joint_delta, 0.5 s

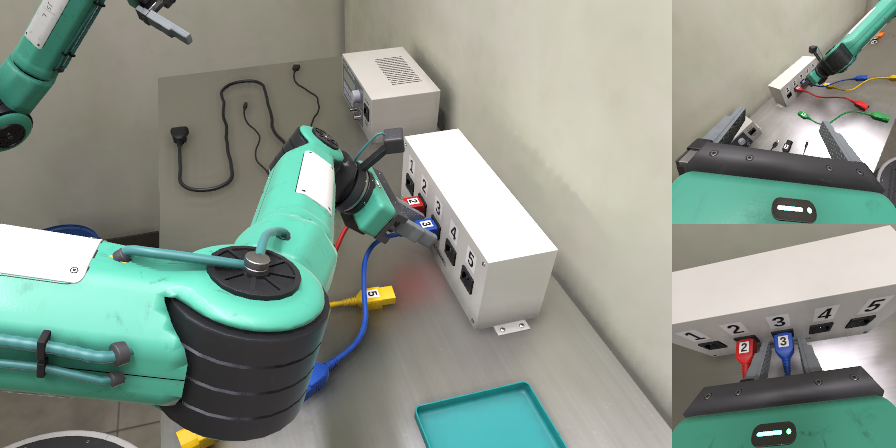R joints 73 21 -98 86 -157 70 92, 746 -74 59, 75 -11 -65, -14 -99 1, 39. L joints 14 33 16 122 -99 78 -54, 554 300 281, 61 -71 -35, -78 -45 -44, 110. Torso joints 700. Camera 412 -621 581, 27 73 -63, 93 -37 -2

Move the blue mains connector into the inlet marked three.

R506509504534503525503507 L500500500500500500500500
